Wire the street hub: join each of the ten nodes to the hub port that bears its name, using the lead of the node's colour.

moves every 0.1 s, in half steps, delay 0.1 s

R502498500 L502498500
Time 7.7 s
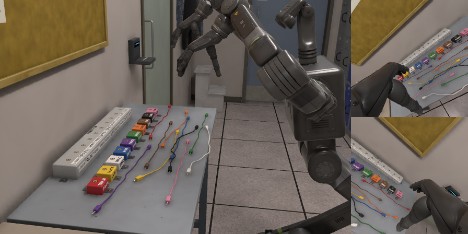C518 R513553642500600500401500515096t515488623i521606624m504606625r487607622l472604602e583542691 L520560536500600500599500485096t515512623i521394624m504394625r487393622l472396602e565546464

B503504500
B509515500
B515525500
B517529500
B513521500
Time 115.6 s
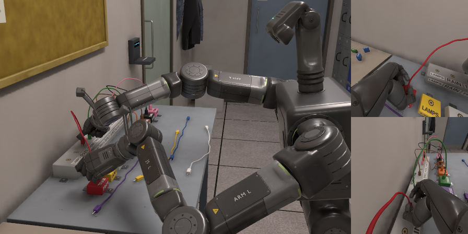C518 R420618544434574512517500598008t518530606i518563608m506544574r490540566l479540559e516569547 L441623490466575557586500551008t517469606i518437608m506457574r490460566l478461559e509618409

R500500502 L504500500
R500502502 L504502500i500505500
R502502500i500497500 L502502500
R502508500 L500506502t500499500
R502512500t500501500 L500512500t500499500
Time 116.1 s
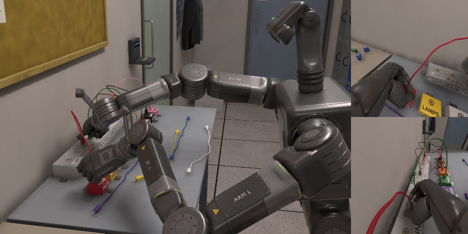C518 R419619544434574512517500598000t518536606i519558608m506544574r490540566l479540559e516569547 L441624490466575557586500551000t517464606i518442608m506457574r490460566l478461559e510618408

R502522502t500499499i500498499 L500520500t501501499i501503498
R500530502t500504498i501494497m500500498r500500498l500500499 L500526498t500497498i501507497m500500498r500499498l501500499
R500536500t500508496i502491496m500500497r500500497l500500497 L498532500t499493497i502511495m501500497r500500497l501500497e505508494
R500538500t499509496i502491496m500500497 L496534500t498492497i502511494m501500497r500500497
R498532500i501492497m500500497r500500497l501500498 Lm500500497r500500497
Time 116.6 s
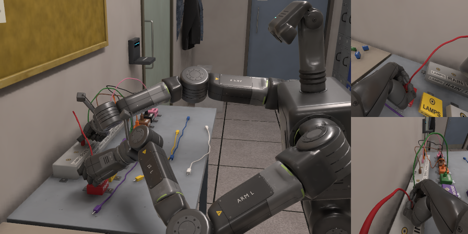C518 R419622544433573512517499598000t521537604i520555605m506544572r490540563l479540557e516572546 L441626490466574558586501551000t521463603i518443608m506457572r490460564l479460557e511619408

Rt498508497m500500497r500500497l501501498 L498526502i502510494m500500497r500500497l500500498
Rm500500497l500501498 Lt497494499i502510495m500500497r500500497l500500498
Rm500500497r500500497l500500498 Lm500500497r500500497l500499498
Ri501493498m500500497l500500498 Lt497495499i502509495m500500497r500500497l500499498
Rm500500497r499501497l500500498 Lm500500497l500499498
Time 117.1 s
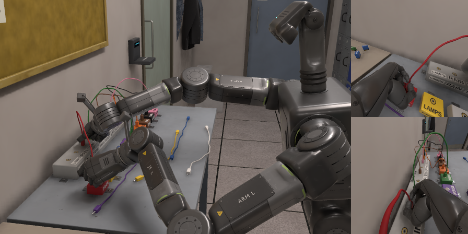C518 R419622544433573513517499598000t521537604i519555605m506544567r491540560l479540554e516573545 L441627490465574558586501551000t522463603i519443608m507457567r490460560l479460554e511620408

R500524500 L498518502t497494499m500500497r500499498l500499498
R502512502t498507498m500500497l500501498 L500510502i501510495m500499498l500499498
R502502502m500501498r500501499 L502500502m500499498
R502492502 L502492502m500499499r499499499
R502490502t498508497r500501499 L502490502m500499499
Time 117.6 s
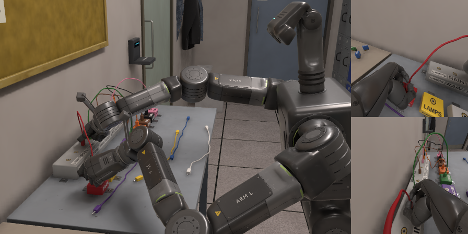C518 R419622544434574512517499599000t520537604i520554606m506545563r490541557l478541551e516572546 L441626489466575557586500551000t521463604i518443608m507456563r490459557l478458551e510619408

R504490502r500501499 L504490502t498493498i502510494r499499499
hold
Rt500507497i501494497r500501499 Lt499495499i502508496r500498499
Rt501508497i501493497 Lt499498500i501506497
Lr500499500
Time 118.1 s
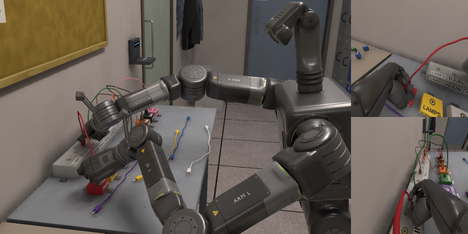C518 R419621544434574512517500599000t518537605i520553607m506545563r490542556l478541551e516570547 L441626490466575557586500551000t518463605i519444609m507455563r490457556l478458551e510619408

Rt501509496i501492496 Lt501497499
Rt501510495 Lm500500501
R504498502t500507496i499495496m500500501r500500501l500500501 L502500500t501498499i501503497m500500502r500501501l500500501
R504502502t500498499i496505499m500499505r500499502l501498502 L502504500t501505501i500495498m500501505r500500503l501502503
Rt499489500i495515500m500501507r500498505l501498505 Lt500511501i499487499m500502508r500503506l501503505
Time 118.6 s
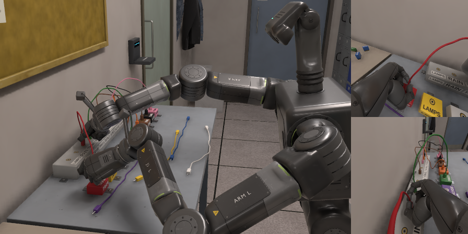C518 R419621544434574512517500599000t518537606i521553607m506545565r490542557l478541552e516570547 L441625490466575557586500551000t518464605i519444607m507455565r490458557l478459552e510619408

R506500503t499487501i497518501m500499509r500498508l501498507 L504502498t499513501i498485501m500500506r500501505l500501504
R512490499t499488501i497515501m500499507r500499507l500499506 L511492489t498512501m500500506l500501503
R520476496t499494500i498507500 L521476474t499506500i499496500r500500502
R525470494505494494500t500498500i499502500r500500502 L528468462494502499500t500502500r500500502l501500502
R522476496511484487500 L530472461484506498500r500500502l501500502
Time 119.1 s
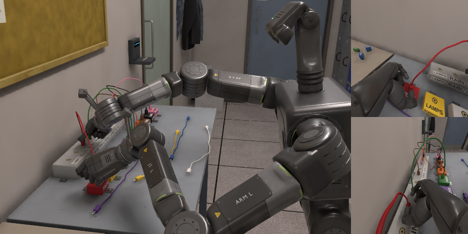C518 R422618544434574512517499599020t517523606i517571607m506543574r490540565l479539559e517568549 L444623486466575557586500551020t516478606i517429608m507456573r490459563l478461557e511619406

R518482498518478480500 L530478463476510496500r500500502
R516484500520476478500 L529482467472510495500l500500502e492466475
R516486498520476476500 L529484467472510495500r500501501l500500501
R518488498522476476500e505488509 L531484465470510495500r500501501
R520488498522476476500e505496515 L532486463471510493500
